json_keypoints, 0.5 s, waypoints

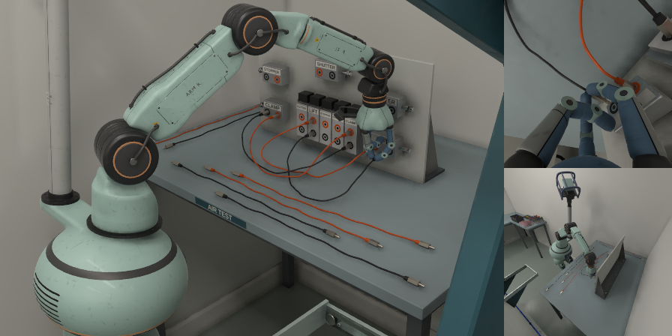R 582 -194 87, 7 0 -100, 100 3 7, 15, tips 0 28 101, 9 1 142, -9 1 142. Base. Camera -644 -1115 778, 59 68 -43, 74 -67 -4
{"arm": {"points": [573.3, -194.6, 206.4, 564.6, -194.8, 85.4, 599.1, -193.8, 87.9], "thumb": [0.0, 28.3, 101.4], "index": [8.8, 1.0, 142.4], "middle": [-8.8, 1.0, 142.4]}, "base": [0.0, 0.0, 0.000]}

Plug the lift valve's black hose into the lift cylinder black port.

{"arm": {"points": [577.1, -194.5, 207.7, 578.0, -195.5, 87.2, 598.1, -195.1, 89.1], "thumb": [0.0, 28.2, 100.4], "index": [-3.8, -0.3, 136.0], "middle": [2.7, -0.3, 136.6]}, "base": [-0.2, -0.3, 0.000]}
